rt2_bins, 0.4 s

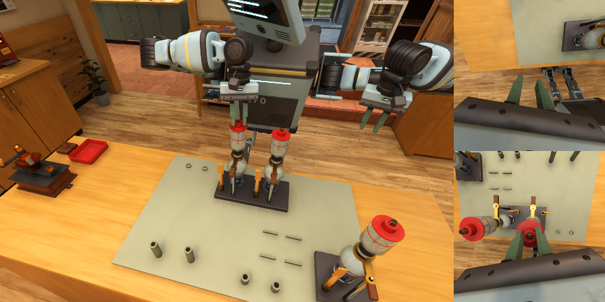R 435 -68 342, 25 7 -96, 26 -96 0, 25. L 372 332 340, 0 0 -100, -30 -95 0, 26. Base. Camera 1006 38 750, -71 -18 -68, -24 97 -1

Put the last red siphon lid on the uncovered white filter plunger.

0 129 128 119 128 128 128 255 128 128 128 128 128 128 194 128 128 128
